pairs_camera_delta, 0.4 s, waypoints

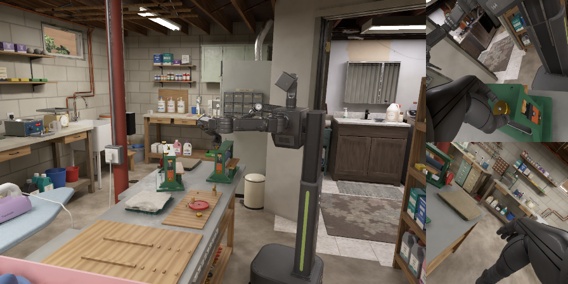R 255 -137 2492, -20 97 15, -97 -22 12, 80, tips 13 -7 104, 17 86 105, 3 85 105, -11 86 102, -23 85 87. L 24 30 1957, -1 98 21, -83 11 -55, 12, tips 15 -23 104, 12 -56 105, 6 -38 53, -9 -36 47, -18 -35 43. Base. Camera 667, 2 -98 -20

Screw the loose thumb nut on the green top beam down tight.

R: position x=+0 y=+0 z=+0 grip=+1 thumb thumb_x=+0 thumb_y=-1 thumb_z=+0 middle middle_x=+0 middle_y=+1 middle_z=+0 ring ring_x=+0 ring_y=+0 ring_z=+0 | L: position x=+1 y=+1 z=+0 rotation rx=-0.1 ry=-4.6 rz=-0.5 grip=+2 thumb thumb_x=+0 thumb_y=+1 thumb_z=+0 index index_x=+0 index_y=-1 index_z=+0 middle middle_x=+0 middle_y=+0 middle_z=+0 ring ring_x=+0 ring_y=+1 ring_z=+0 little little_x=+0 little_y=+0 little_z=+0 | base forward=+0 left=+0 turn_left=+0.0
